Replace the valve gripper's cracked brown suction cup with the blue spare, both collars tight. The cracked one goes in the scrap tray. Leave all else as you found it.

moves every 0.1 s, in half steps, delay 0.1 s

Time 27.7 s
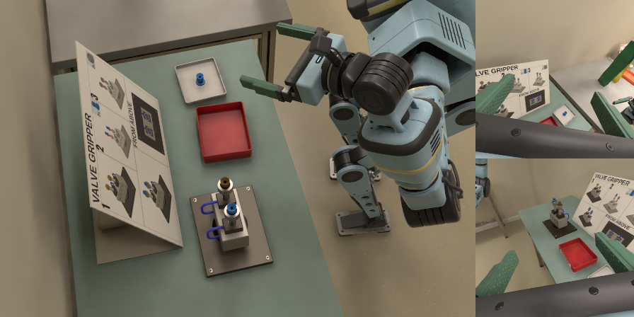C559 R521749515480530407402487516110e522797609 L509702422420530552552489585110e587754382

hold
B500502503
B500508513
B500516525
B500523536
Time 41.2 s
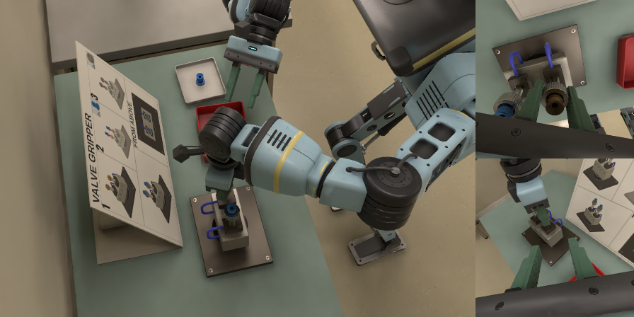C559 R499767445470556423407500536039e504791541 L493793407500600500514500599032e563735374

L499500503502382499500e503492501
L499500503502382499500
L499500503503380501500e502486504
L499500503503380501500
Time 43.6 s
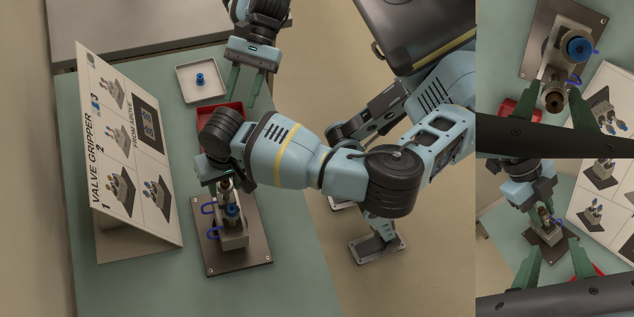C559 R499767445470556423407500536039e504791541 L493793408500600500403500475041e563728377

L502502499498620501500
L500500500498618501500e498512496
L500500500498618501500
L499500498498620501500e496514497
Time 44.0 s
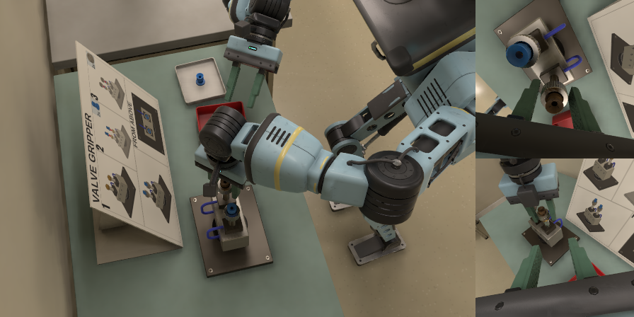C559 R499767445470556423407500536039e504791541 L493793408500600500420500560041e563731375

L500500500499620498500
L500500500499620498500e495518498
L498498501498618501500
L500502500498618501500
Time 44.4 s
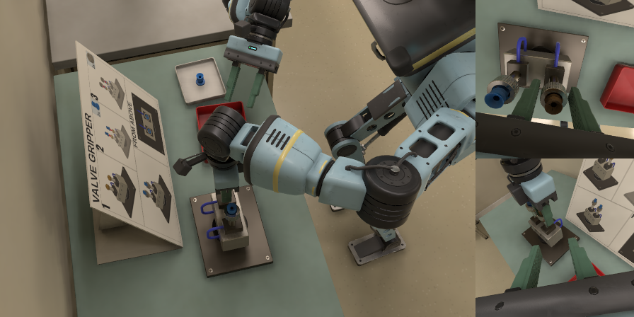C559 R499766445470556423407500536039e504791541 L493793408500600500497500600041e563734375

L500500500500618500500e502514495
L500500500500620500500
L499502498500620500500
L500500500498618501500e501510497
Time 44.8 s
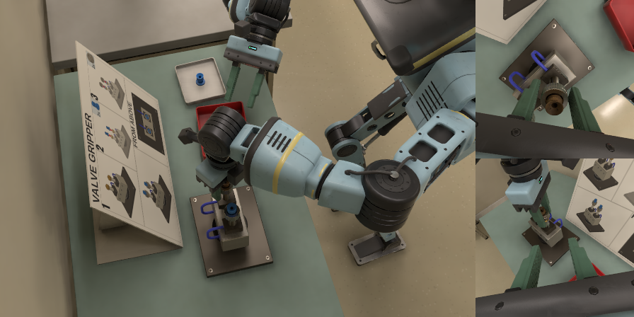C559 R499767445470556423407500536039e504791541 L493793408500600500576500565041e563737374

L500498500498618501500
L502502499498618501500e500514496
L500498500500618500500
L500502500499618498500e500506500
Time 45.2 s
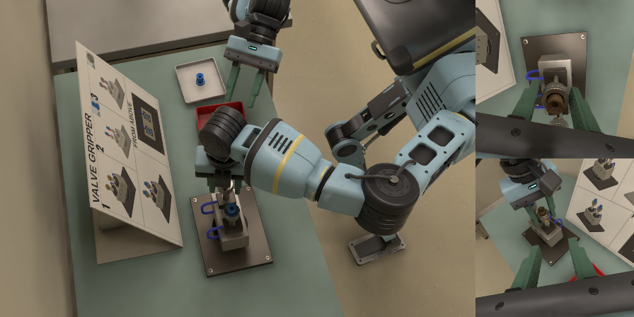C559 R499766445470556423407500536039e504791541 L493793408499600500600500492041e563739374

L500502500497618499500
L500500500498610501460e499510498
L500496500501572502460
L500502500500528500467
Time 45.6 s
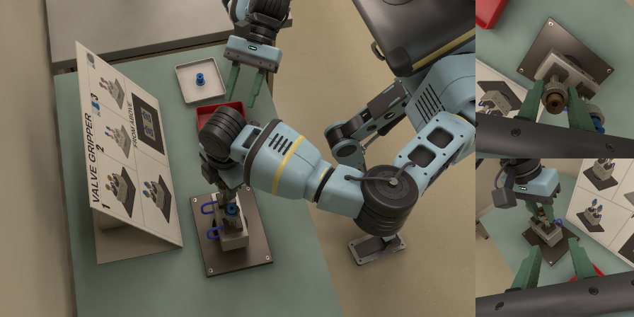C559 R499766445470556423407500536039e504791541 L493793407500600500553500415032e562740373

hold
L499502503502494499500
L499502503502454499500
L499502503502408499500e502500499
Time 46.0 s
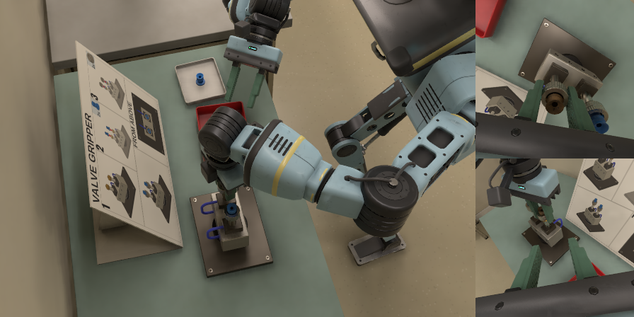C559 R499767445470556423407500536039e504791541 L493793407500600500553500415032e562740373

L498502501503384501500
L498502501503380501500e504496498
L499502503503380501500
L499500503503382501500e502496499
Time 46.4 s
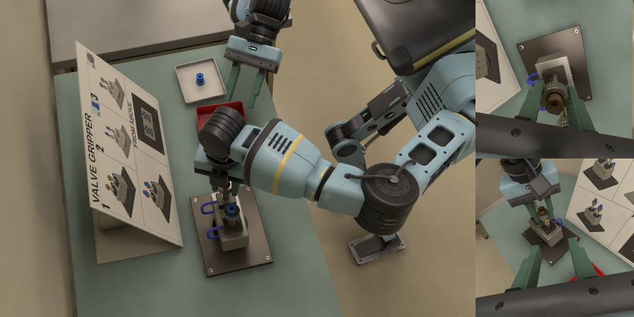C559 R499767445470556423407500536039e504791541 L493793407500600500599500484032e562739374

L499500503501382502500
L499500503501382502500
L498500501501380502500e499492503
L498500501503380501500
